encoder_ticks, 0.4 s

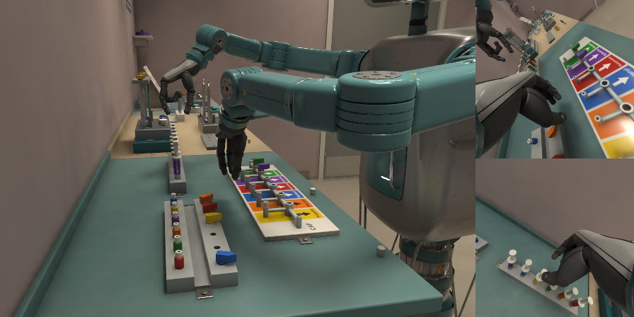R joints 108 45 -86 87 81 -63 45, 632 -195 195, -2 24 -97, 100 10 0, 21, tips 15 22 124, 15 72 125, 6 44 74. L joints 93 31 -84 98 90 -56 -9, 505 26 86, 0 0 -100, -28 96 0, 28, tips 15 -25 124, 24 -69 126, 6 -68 125. Torso joints 251. Base. Camera 573 833 335, -10 -96 -26, -99 10 0
3272,2558,1070,3043,2969,1334,2556,21,15,22,124,15,72,125,6,44,74,3109,2406,1090,3165,3075,1407,1945,28,15,-25,124,24,-69,126,6,-68,125,251,0,0,2048

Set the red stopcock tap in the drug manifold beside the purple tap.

3273,2559,1071,3043,2969,1333,2555,21,15,22,125,15,72,125,6,44,75,3080,2475,1106,3069,3131,1410,1804,29,15,-25,124,24,-69,126,6,-68,125,250,0,0,2048
